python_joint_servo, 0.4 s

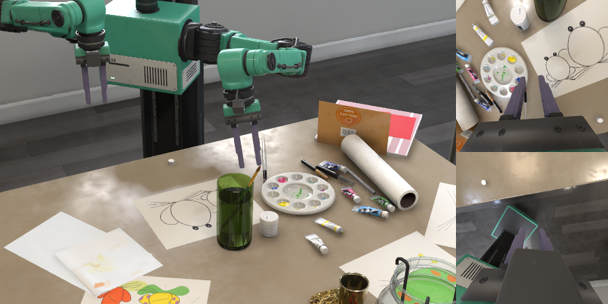R joints 115 24 -88 87 -68 102 -143, 371 -3 915, 1 1 -100, 50 -86 -1, 28. L joints 102 79 -82 87 -103 103 26, 444 418 853, 14 22 -96, 37 -91 -16, 28. Torso joints 549. Camera 1880 826 1736, -82 -27 -50, -31 95 1
right.servo_j([2.000, 0.412, -1.533, 1.527, -1.182, 1.775, -2.504])
right.gripper.move(0.028)
left.servo_j([1.783, 1.372, -1.434, 1.524, -1.796, 1.799, 0.457])
left.gripper.move(0.028)
torso.move(0.549)

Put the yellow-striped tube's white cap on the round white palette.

right.servo_j([2.001, 0.423, -1.533, 1.530, -1.181, 1.789, -2.511])
left.servo_j([1.803, 1.291, -1.461, 1.739, -1.578, 1.876, 0.444])
